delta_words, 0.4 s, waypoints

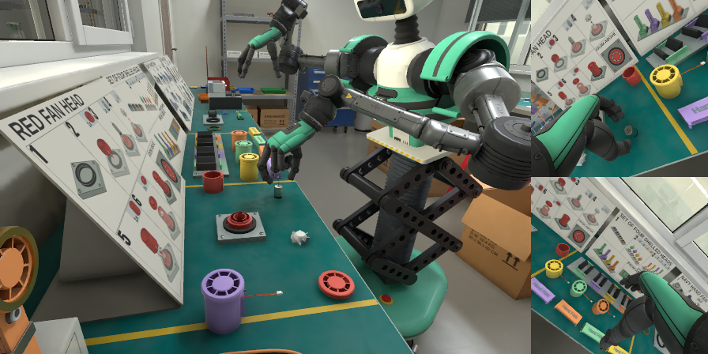R -12 83 981, 0 100 0, -95 0 -31, 96, tips 15 -12 123, 21 106 124, 4 106 125, -13 107 122, -28 104 102. L 44 282 649, -1 100 0, 96 1 28, 40, tips 15 -19 124, 23 -75 125, 6 -74 125, -10 -40 66, -21 -39 59. Camera 340, 1 40 92, 100 -3 0

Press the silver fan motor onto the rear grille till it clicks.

R right 0 L down 26 near 3 tipaway 0 close 1t500500500i500499500m500500500r500500499l500500500
